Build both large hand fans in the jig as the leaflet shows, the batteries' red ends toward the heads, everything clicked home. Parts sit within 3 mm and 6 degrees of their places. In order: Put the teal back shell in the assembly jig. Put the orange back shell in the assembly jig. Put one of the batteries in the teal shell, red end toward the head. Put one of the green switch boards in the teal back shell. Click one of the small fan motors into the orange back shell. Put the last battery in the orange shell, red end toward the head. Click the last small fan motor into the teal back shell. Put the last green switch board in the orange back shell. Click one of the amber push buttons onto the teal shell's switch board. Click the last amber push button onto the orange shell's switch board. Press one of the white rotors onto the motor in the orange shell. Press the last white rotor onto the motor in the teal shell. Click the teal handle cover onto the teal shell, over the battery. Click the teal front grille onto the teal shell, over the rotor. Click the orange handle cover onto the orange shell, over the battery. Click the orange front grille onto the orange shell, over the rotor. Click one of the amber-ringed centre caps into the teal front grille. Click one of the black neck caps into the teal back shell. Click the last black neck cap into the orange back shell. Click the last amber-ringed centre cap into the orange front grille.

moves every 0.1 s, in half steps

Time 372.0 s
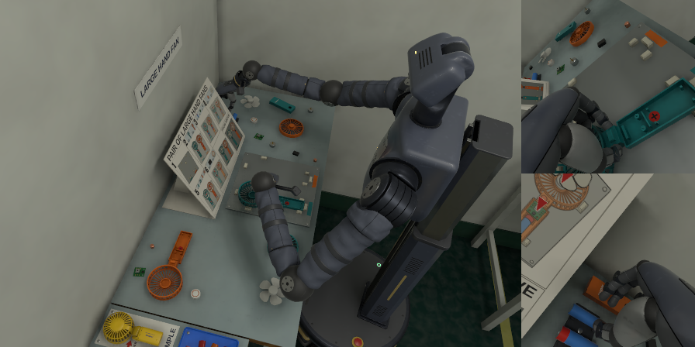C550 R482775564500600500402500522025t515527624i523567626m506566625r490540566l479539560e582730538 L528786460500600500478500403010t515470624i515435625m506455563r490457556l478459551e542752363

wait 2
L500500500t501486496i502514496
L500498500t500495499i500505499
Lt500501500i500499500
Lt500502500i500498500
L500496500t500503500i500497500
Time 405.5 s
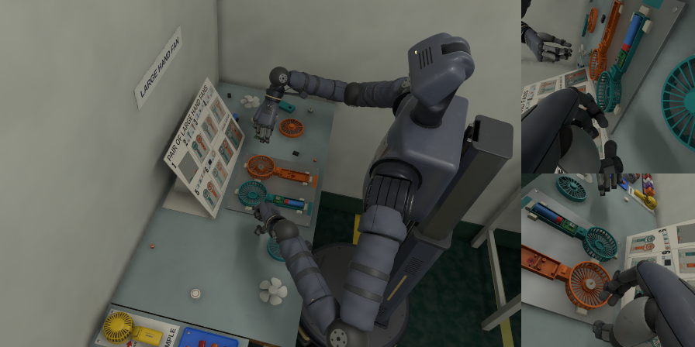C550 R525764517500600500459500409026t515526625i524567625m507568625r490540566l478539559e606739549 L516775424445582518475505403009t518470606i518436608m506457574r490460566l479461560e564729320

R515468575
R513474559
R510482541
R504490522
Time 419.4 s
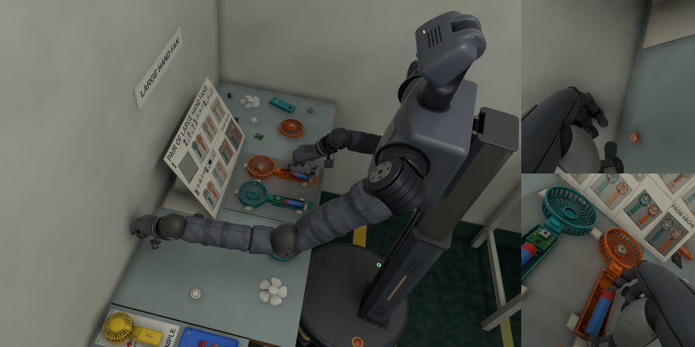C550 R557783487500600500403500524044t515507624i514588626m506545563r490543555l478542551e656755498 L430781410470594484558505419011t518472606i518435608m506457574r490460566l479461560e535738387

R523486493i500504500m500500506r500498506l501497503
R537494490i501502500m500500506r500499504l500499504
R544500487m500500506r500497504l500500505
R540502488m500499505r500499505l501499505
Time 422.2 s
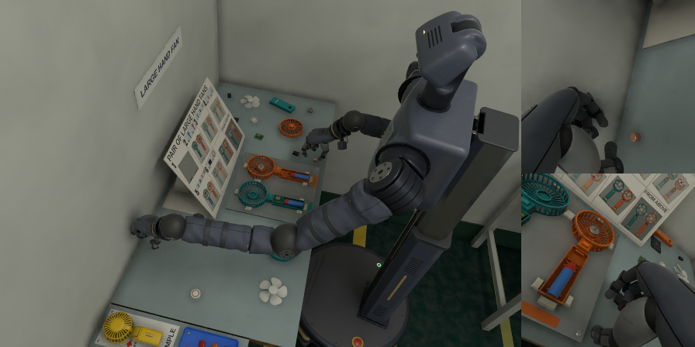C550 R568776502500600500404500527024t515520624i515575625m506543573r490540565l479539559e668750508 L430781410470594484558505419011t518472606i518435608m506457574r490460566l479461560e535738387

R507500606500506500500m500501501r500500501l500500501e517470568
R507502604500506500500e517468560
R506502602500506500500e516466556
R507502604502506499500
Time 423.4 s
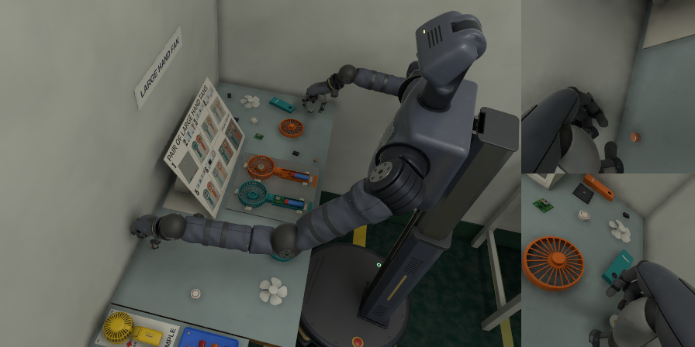C550 R574777574500600500408501539032t515515625i515579625m506544574r490540566l478539560e673728541 L430781410470594484558505419011t518472606i518435608m506457574r490460566l479461560e535738387

R505500582502504499500
R504500559502504499500
R502500530
hold
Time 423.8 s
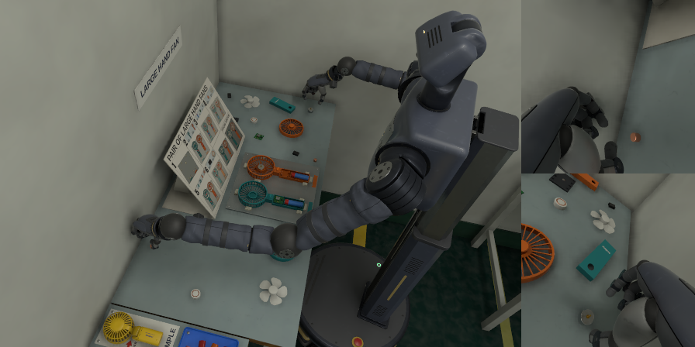C550 R575777585500600500409500541032t515515625i515579625m506544574r490540566l478539560e671725546 L430781410470594484558505419011t518472606i518435608m506457574r490460566l479461560e535738387

hold
hold
R500502500
hold
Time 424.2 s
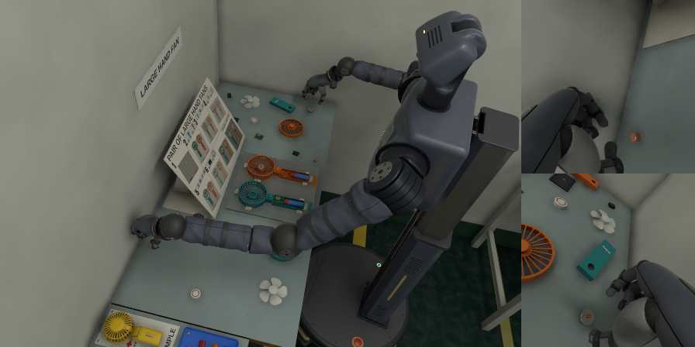C550 R575777585500600500409500541032t515515625i515579625m506544574r490540566l478539560e671725546 L430781410470594484558505419011t518472606i518435608m506457574r490460566l479461560e535738387

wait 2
Rt500499500i500502500m500500501
Rt500493501i502508502m499500512
Rt500484500i504514501m499511532
Rt501481499i507521499m499541546
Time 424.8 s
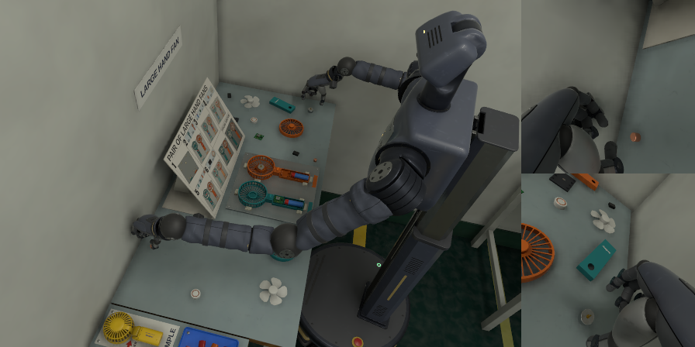C550 R575777585500600500409500541051t515503625i518591627m505548599r490540566l478539560e671725546 L430781410470594484558505419011t518472606i518435608m506457574r490460566l479461560e535738387

Rt500481498i506517498m500554537
Ri505511498m501543516
Rm501523501
Rm501512499
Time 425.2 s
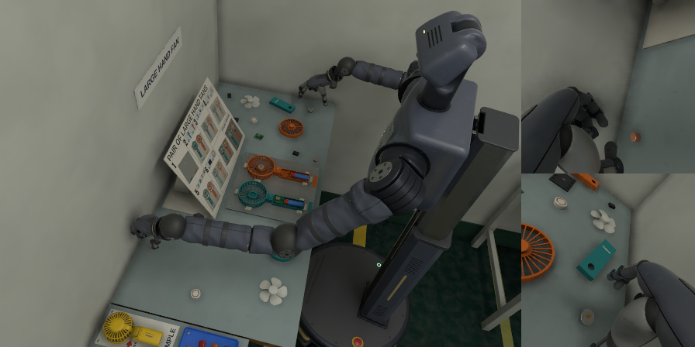C550 R575777585500600500409500541096t515488623i524606624m506601625r490540566l478539560e671725546 L430781410470594484558505419011t518472606i518435608m506457574r490460566l479461560e535738387

hold
Rt500508501i500493501m500494500
R500502500t500516501i500485501m500488500
R499504498t500515501i500486501m500488500
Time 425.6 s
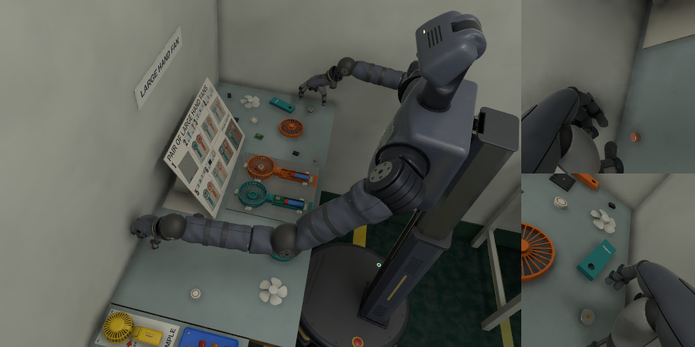C550 R575777585500600500409500541080t515500625i524594626m506595625r490540566l478539560e671725546 L430781410470594484558505419011t518472606i518435608m506457574r490460566l479461560e535738387

Rt500512500i500488500m500488500
R500502500t500512500i500488500m500488500
R500502500t500513500i500489500m500488500
R500502500t500512500i500488500m500488500
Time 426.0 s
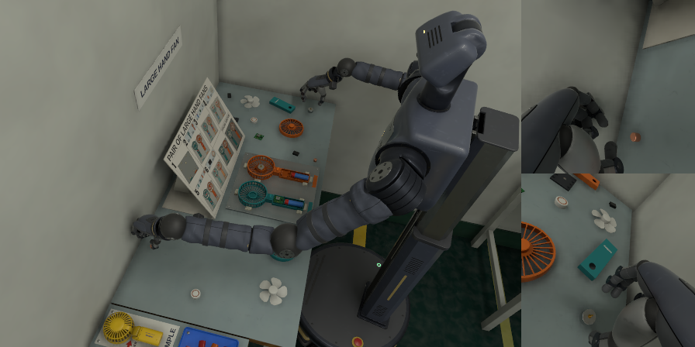C550 R575778585500600500409500541050t515515625i524580626m506581625r490540566l478539560e671726546 L430781410470594484558505419011t518472606i518435608m506457574r490460566l479461560e535738387

R500502500t500505500i500497500
R500502500t500503499i500497499m500498499
R500502500t500501500i500496500m500498500
R500502500t500503500i500495500m500496500
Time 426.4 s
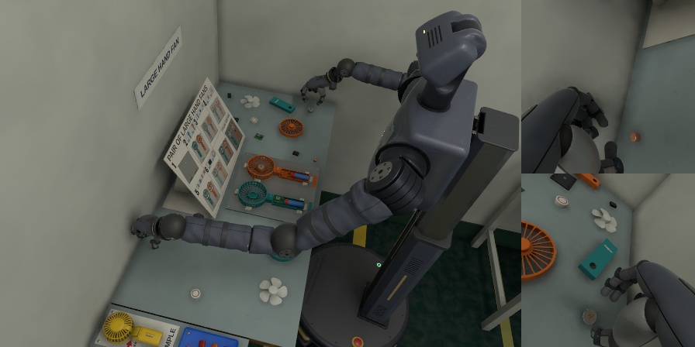C550 R575778585500600500409500541039t515520624i524573625m506575625r490540566l478539560e671726545 L430781410470594484558505419011t518472606i518435608m506457574r490460566l479461560e535738387

R500502500t500505500i500498500m500497500
Rt500502500i500499500m500498500
R500502500t500506499i499496500m500498500
Rt500499500i499500500m500501500
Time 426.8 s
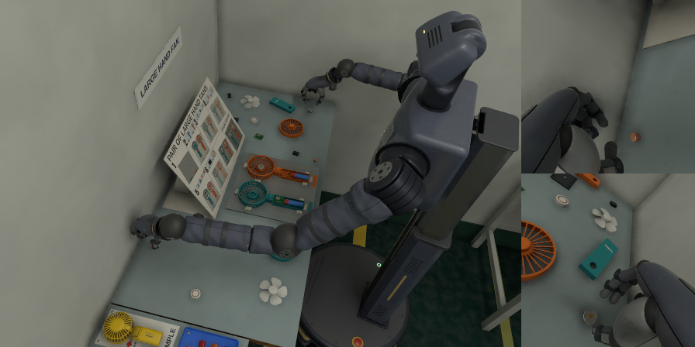C550 R575779585500600500409500541031t515525624i523570625m506571625r490540566l478539560e671726545 L430781410470594484558505419011t518472606i518435608m506457574r490460566l479461560e535738387

R500502500i500501500m500500501
R500506500i501501500
R499526498m500499500
R499544498
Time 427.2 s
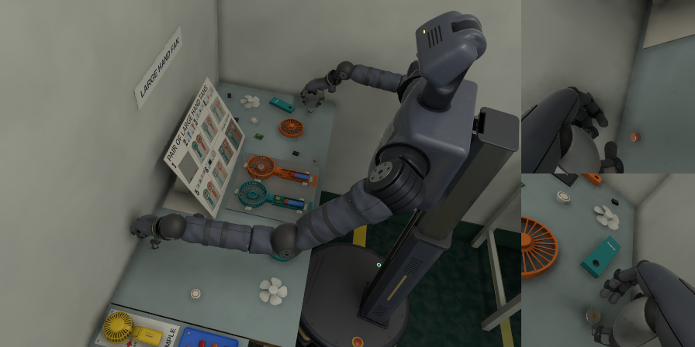C550 R575783585500600500409500541034t515522624i524571625m506571625r490540566l478539560e670727545 L430781410470594484558505419011t518472606i518435608m506457574r490460566l479461560e535738387

R500546500
R500536500
R500520500
hold
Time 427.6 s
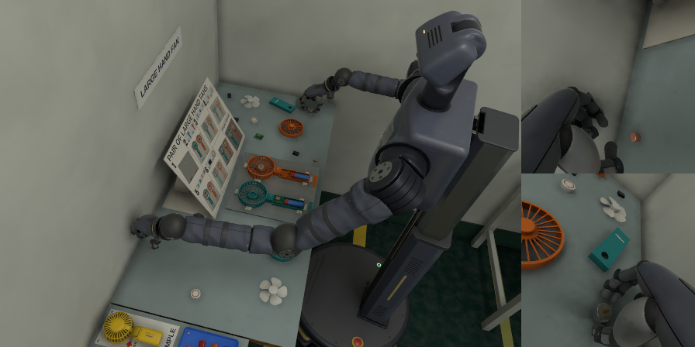C550 R575789585500600500409500541034t515522624i524571625m506571625r490540566l478539560e668730543 L430781410470594484558505419011t518472606i518435608m506457574r490460566l479461560e535738387

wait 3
Rt500505500i500495500m500495500
hold
Ri500495500m500495500
Rt500504500i500495500m500495500
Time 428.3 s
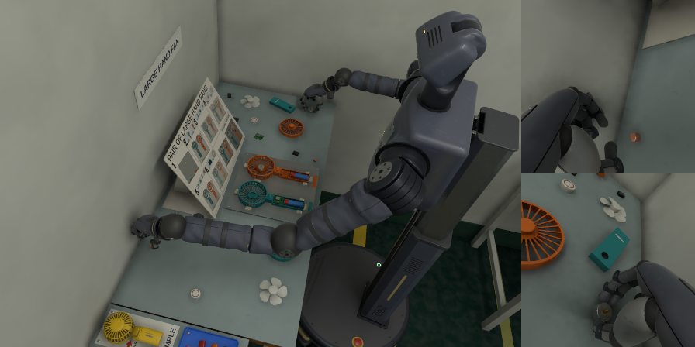C550 R575789585500600500409500541025t515527624i524566625m506566625r490540566l478539560e669730543 L430781410470594484558505419011t518472606i518435608m506457574r490460566l479461560e535738387

Rt500504500i500495500m500495500
Rt500504500i500495500m500495500
Rt500500499i499499500m500499500
Rt501508498i499496499m500497498r500500499l501500499
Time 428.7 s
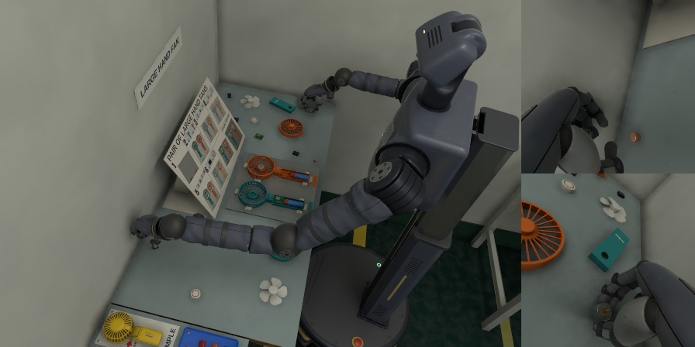C550 R575789585500600500409500541020t515528625i524562626m506562626r490540566l478539560e669730543 L430781410470594484558505419011t518472606i518435608m506457574r490460566l479461560e535738387

Rt501517495i498493497m500493496r500500497l501500497
Rt502522493i498490496m500491496
R498488494r500500497l501500497
R494466487498498501500m499490496r500500497l501500497
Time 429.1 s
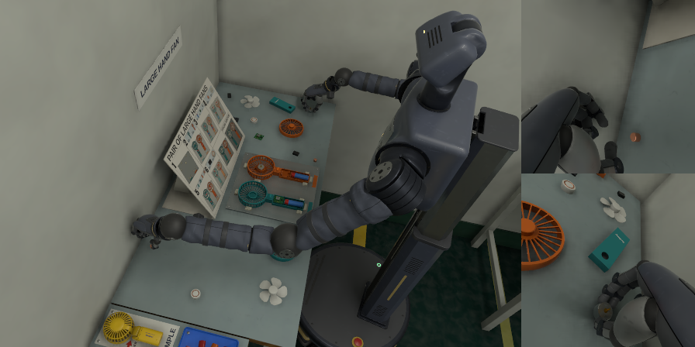C550 R575789585501600500409500541017t515530624i523562625m506562625r490540563l479539557e669730543 L430781410470594484558505419011t518472606i518435608m506457574r490460566l479461560e535738387

R484458465498494501500i499490497
R466466433501488502500r500500497l500500498
R456480411500484500500
R452488404500482500500r499501497l500501498
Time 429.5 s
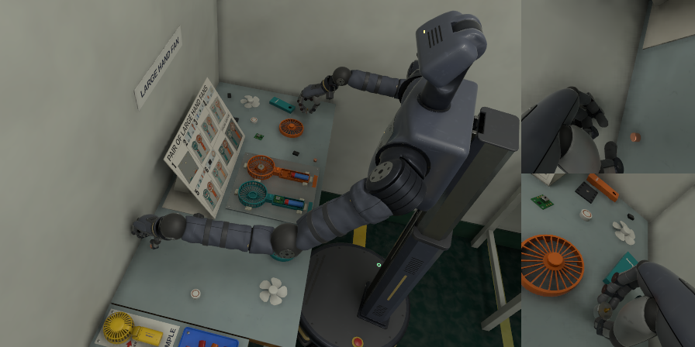C550 R569782574500600500406500534016t515530624i524562625m505562625r491540560l479539554e668730543 L430781410470594484558505419011t518472606i518435608m506457574r490460566l479461560e535738387

R451494402500482500500
R451496402500482500500e463534481
R452494404498482501500r500501499l500501499e459536479
R452494404498482501500
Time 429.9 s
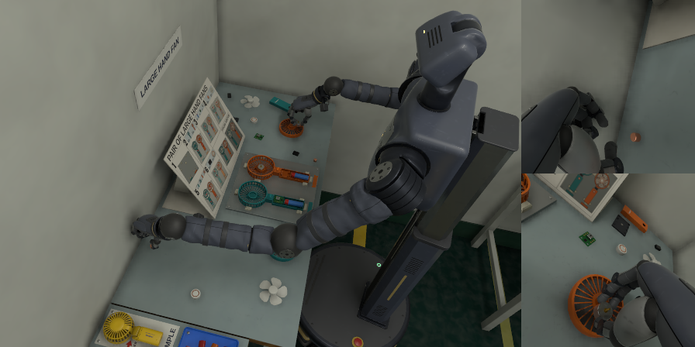C550 R557780550500600500402500520016t515530624i524562625m505562625r490541557l479540552e660738539 L430781410470594484558505419011t518472606i518435608m506457574r490460566l479461560e535738387

R452496404500482500500
R452496404500482500500r500501499l500501499
R452494404498482501500
R452496404498482501500
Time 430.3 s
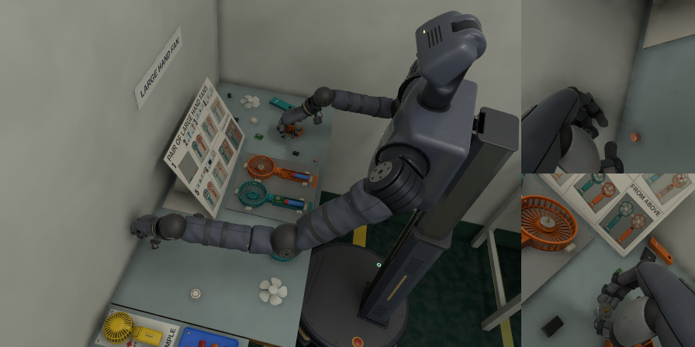C550 R547779531500600500400500508016t515530624i524562625m505562625r490542556l478542551e648744534 L430781410470594484558505419011t518472606i518435608m506457574r490460566l479461560e535738387

R452496404500482500500
R452496404500482500500
R454496403500482500500
R454496403501482502500
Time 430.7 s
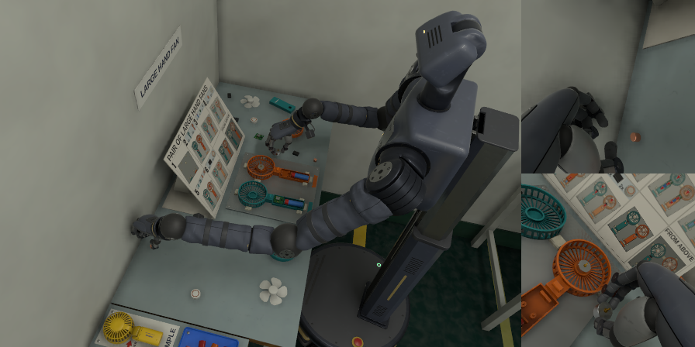C550 R535778507501600500400501492016t515530624i524562625m505562625r490542556l478542551e634750527 L430781410470594484558505419011t518472606i518435608m506457574r490460566l479461560e535738387

R452496404499484502500
R452494404498484501500
R452494404500482500500
R452496404500482500500e430496466
